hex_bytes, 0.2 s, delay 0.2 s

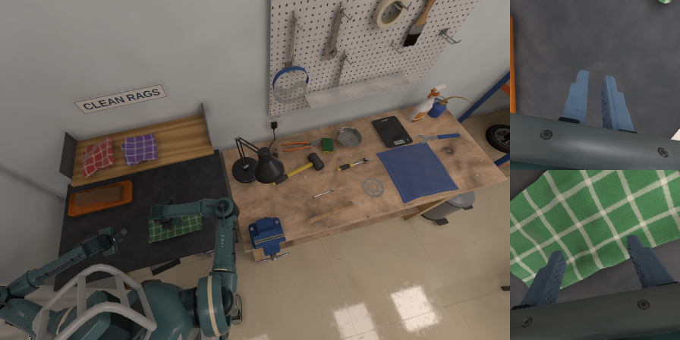R -452 1149 326, -4 100 7, 100 4 -2, 67. L -683 1108 249, -11 93 36, 26 38 -89, 16. Base. Camera 1218, -4 88 47, 100 4 0

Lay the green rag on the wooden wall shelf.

82C7AE87B7E67AF6D462F800800800800800800DB9800800800
